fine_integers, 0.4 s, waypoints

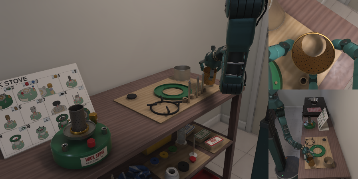R 430 -402 103, 39 -42 -82, -92 -21 -33, 75, tips 0 -49 152, 42 24 152, -35 20 151. Base. Camera -282 750 557, 72 -57 -39, -64 -77 -6
42989,-40187,10312,22068,-19343,9172,7539,0,-4890,15208,4193,2421,15233,-3522,2033,15129,0,0,0

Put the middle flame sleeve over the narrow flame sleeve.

43829,-37277,17074,22115,-19369,9289,6063,0,-3861,15063,2678,1412,14935,-2947,1748,15019,-3,0,5
